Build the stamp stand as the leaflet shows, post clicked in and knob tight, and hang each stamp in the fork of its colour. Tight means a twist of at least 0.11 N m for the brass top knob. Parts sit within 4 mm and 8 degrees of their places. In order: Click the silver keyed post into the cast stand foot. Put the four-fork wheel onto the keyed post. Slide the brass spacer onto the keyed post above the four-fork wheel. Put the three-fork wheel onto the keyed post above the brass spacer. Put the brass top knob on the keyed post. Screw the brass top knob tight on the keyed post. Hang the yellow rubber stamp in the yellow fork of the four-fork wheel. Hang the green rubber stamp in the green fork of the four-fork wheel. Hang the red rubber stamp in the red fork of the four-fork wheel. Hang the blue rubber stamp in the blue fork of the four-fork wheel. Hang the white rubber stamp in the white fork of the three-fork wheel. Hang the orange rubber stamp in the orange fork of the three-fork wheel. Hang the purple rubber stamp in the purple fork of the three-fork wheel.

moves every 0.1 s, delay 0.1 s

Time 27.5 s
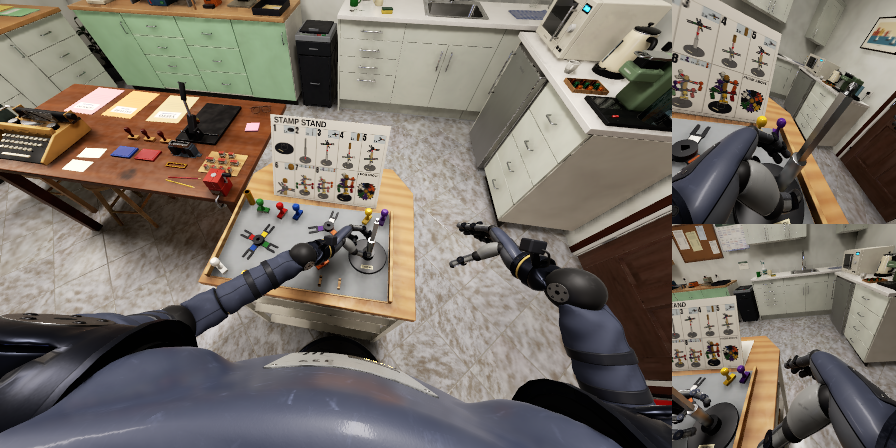C557 R579626316440574530544500590096t515488623i521606624m504606625r487607622l472604602e604611201 L526657331586550487485500401044t515483624i524424625m506424625r490460566l479461560e417624267 E508557

L488493502
L482489503
L479487503
L480488502
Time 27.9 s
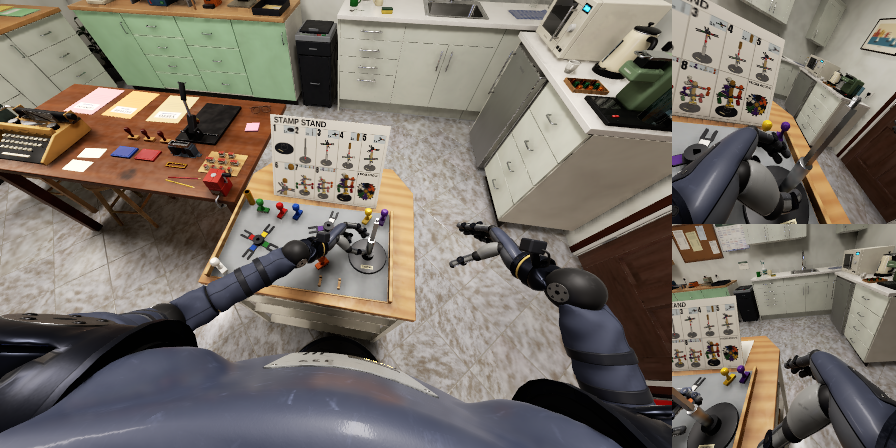C557 R578626316440574530544500590096t515488623i521606624m504606625r487607622l472604602e604611201 L522654332586550487485500401044t515483624i524424625m506424625r490460566l479461560e412622267 E508557

L484491502
L491495502
L497497501
hold
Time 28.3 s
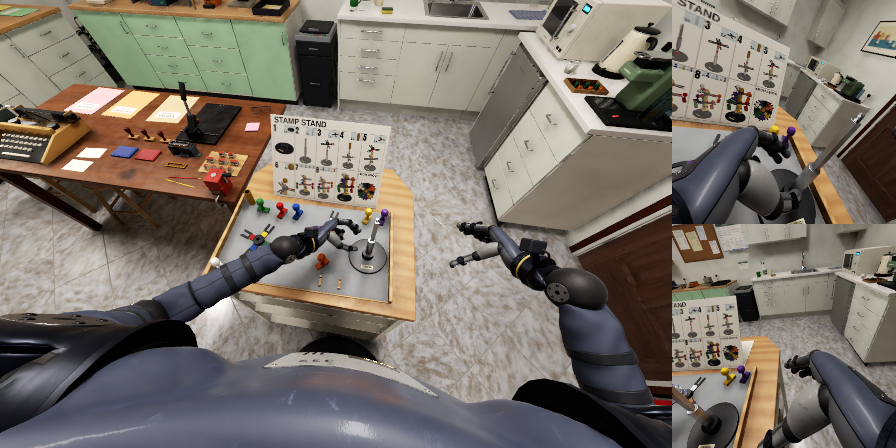C557 R579626316440574530544500590096t515488623i521606624m504606625r487607622l472604602e604611201 L515650333586550487485500401044t515483624i524424625m506424625r490460566l479461560e406618268 E508557

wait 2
Li500498500m500501500
Lt500507502i498491502m500509497
Lt500517501i495481501m499525480
Lt500524499i495479499m500531460
